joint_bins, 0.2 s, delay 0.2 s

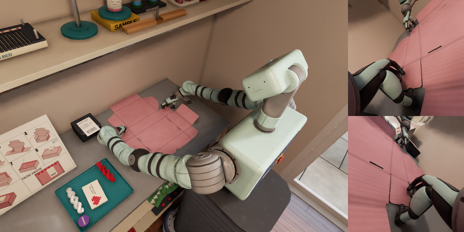R joints 53 19 -22 23 104 -63 -67, 601 -174 2, 8 15 -99, 49 86 17, 25, tips 12 13 90, 13 65 92, 5 37 62. L joints 50 20 -23 28 103 -62 -63, 598 178 2, 8 -14 -99, -50 85 -17, 25, tips 12 -13 90, 13 -65 91, 5 -37 63. Torso joints 323. Base. Camera -76 563 1017, 44 -52 -73, -69 -72 10

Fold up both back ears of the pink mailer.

116 138 121 167 120 126 159 80 129 128 128 128 128 128 128 128 128 120 137 122 160 121 126 154 79 128 128 128 128 128 128 128 128 128 128 128 128 128
